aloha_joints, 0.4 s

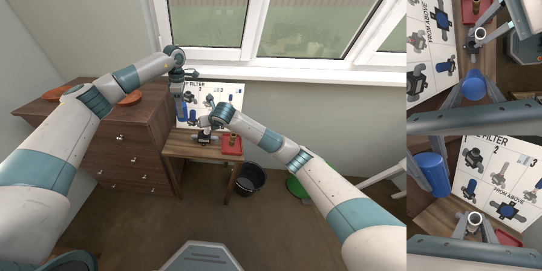R joints 59 16 -62 106 -149 86 47, 706 37 142, 63 27 -73, 40 -92 0, 32. L joints 87 25 -74 74 -97 103 142, 721 165 207, 0 0 -100, -100 -6 0, 55. Torso joints 612. Camera 138 7 620, 71 5 -71, 8 -100 0
[1.520, 0.432, -1.298, 1.297, -1.689, 1.792, 2.480, 0.43, 1.037, 0.284, -1.074, 1.855, -2.603, 1.496, 0.825, 0.25, 0.612]

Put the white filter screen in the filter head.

[1.521, 0.433, -1.297, 1.299, -1.688, 1.792, 2.481, 0.36, 1.032, 0.246, -1.085, 1.729, -2.626, 1.396, 0.783, 0.00, 0.612]
